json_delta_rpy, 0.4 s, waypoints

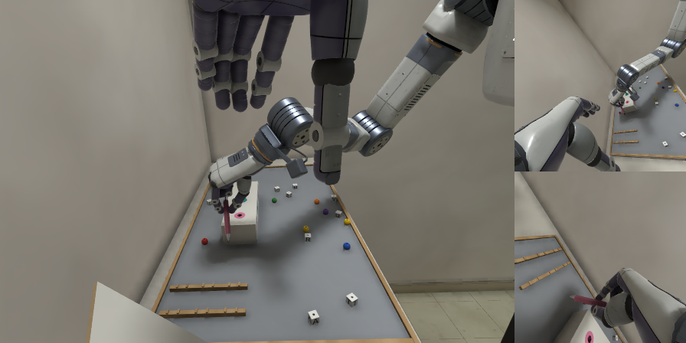R 580 -123 128, 22 -24 -95, 95 26 16, 0, tips 16 37 124, 16 58 125, 7 45 64, -10 43 57, -22 41 51. L 479 151 363, 11 -23 -97, -40 88 -26, 96, tips 15 12 123, 21 -106 124, 4 -106 125, -13 -107 122, -28 -104 102. Base. Camera 493 349 408, 3 -92 -39, -100 -1 -7

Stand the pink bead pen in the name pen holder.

{"right": {"position": {"x": -10.5, "y": -34.3, "z": 18.2}, "rotation": {"roll": -17.3, "pitch": -1.7, "yaw": -0.1}, "thumb": {"thumb_x": -0.1, "thumb_y": 4.9, "thumb_z": -0.9}, "index": {"index_x": 1.0, "index_y": -5.0, "index_z": -1.0}, "middle": {"middle_x": 0.0, "middle_y": -0.8, "middle_z": 1.6}, "ring": {"ring_x": 0.0, "ring_y": -0.9, "ring_z": 0.8}, "little": {"little_x": -0.1, "little_y": 0.2, "little_z": 0.7}}, "base": {"forward": 0.0, "left": 0.2, "turn_left": 0.0}}
